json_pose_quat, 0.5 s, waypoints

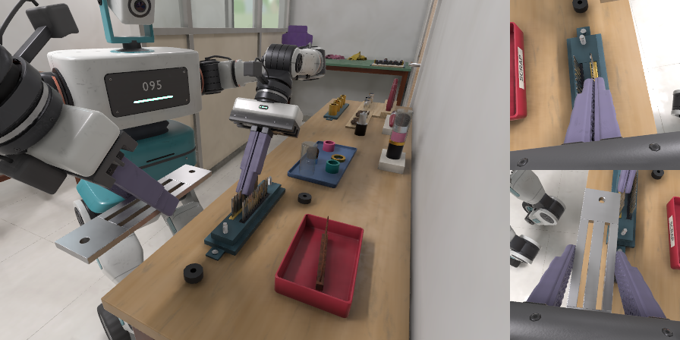R 495 -186 124, -20 58 -79, 95 33 0, 51. L 480 -2 57, 19 -56 -81, -94 -33 0, 1. Base. Camera 813 -307 326, -63 63 -45, 70 72 2
{"right": {"position": [0.495, -0.186, 0.124], "rotation": [0.265, -0.549, -0.770, -0.189], "gripper": 0.051}, "left": {"position": [0.480, -0.002, 0.057], "rotation": [0.181, 0.774, -0.551, 0.253], "gripper": 0.001}, "base": [0.000, 0.000, 0.000]}

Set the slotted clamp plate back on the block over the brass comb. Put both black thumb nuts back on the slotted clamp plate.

{"right": {"gripper": 0.041}, "left": {"position": [0.478, 0.000, 0.069], "rotation": [0.180, 0.777, -0.549, 0.250], "gripper": 0.012}}
